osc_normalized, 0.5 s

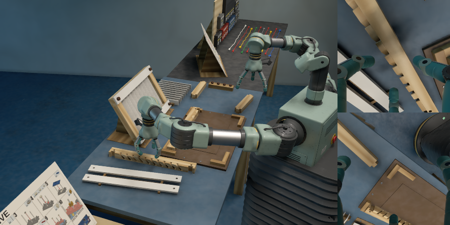R 443 -280 1031, -1 0 -100, -44 90 0, 142, tips 0 -82 147, 71 41 147, -71 41 147. L 576 373 891, 0 0 -100, 38 -92 0, 70, tips 0 43 147, 37 -21 146, -37 -21 147. Base. Camera -391 1361 1886, 57 -66 -50, -76 -65 0

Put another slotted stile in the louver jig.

[0.000, 0.000, 0.000, 0.000, 0.000, 0.000, -1.00, 0.000, 0.000, 0.000, 0.000, 0.000, 0.000, 0.000, 0.000, 0.000, -0.006, -0.001, -0.173, 0.000, 0.001, 0.013, 0.01, 0.000, 0.000, 0.000, 0.000, 0.000, 0.000, 0.000, 0.000, 0.000, 0.000, 0.000, 0.000]
